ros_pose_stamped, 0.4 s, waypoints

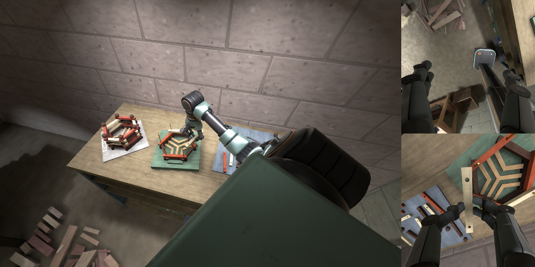R 481 -383 1052, 0 0 -100, 99 12 0, 9, tips 0 -13 144, 12 13 146, -12 13 146. L 380 353 1441, 0 0 -100, 0 -100 0, 126, tips 0 75 145, 12 -74 147, -12 -74 147. Base. Head -45 50. Camera 108 -54 1683, 45 -45 -77, -71 -71 0
right_pose: {position: {x: 0.4815, y: -0.3835, z: 1.0515}, orientation: {x: -0.663, y: -0.748, z: -0.001, w: 0.001}}
right_gripper: {position: 0.0093}
right_thumb: {thumb_x: 0.0000, thumb_y: -0.0130, thumb_z: 0.1444}
right_index: {index_x: 0.0115, index_y: 0.0134, index_z: 0.1458}
right_middle: {middle_x: -0.0115, middle_y: 0.0132, middle_z: 0.1461}
left_pose: {position: {x: 0.3801, y: 0.3527, z: 1.4409}, orientation: {x: 1.000, y: 0.000, z: -0.001, w: 0.000}}
left_gripper: {position: 0.1261}
left_thumb: {thumb_x: 0.0000, thumb_y: 0.0751, thumb_z: 0.1454}
left_index: {index_x: 0.0115, index_y: -0.0741, index_z: 0.1465}
left_middle: {middle_x: -0.0115, middle_y: -0.0741, middle_z: 0.1465}
base: {forward: 0.0000, left: 0.0000, turn_left: 0.000}
head: {pan: -0.784, tilt: 0.874}

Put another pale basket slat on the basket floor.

right_pose: {position: {x: 0.4879, y: -0.3573, z: 1.0444}, orientation: {x: -0.629, y: -0.777, z: 0.001, w: 0.001}}
right_gripper: {position: 0.0000}
right_thumb: {thumb_x: 0.0000, thumb_y: 0.0107, thumb_z: 0.1316}
right_index: {index_x: 0.0115, index_y: -0.0054, index_z: 0.1370}
right_middle: {middle_x: -0.0115, middle_y: -0.0060, middle_z: 0.1378}
left_pose: {position: {x: 0.3799, y: 0.3528, z: 1.4410}, orientation: {x: 1.000, y: 0.000, z: -0.001, w: 0.000}}
base: {forward: -0.0001, left: 0.0001, turn_left: 0.000}
head: {pan: -0.782, tilt: 0.873}
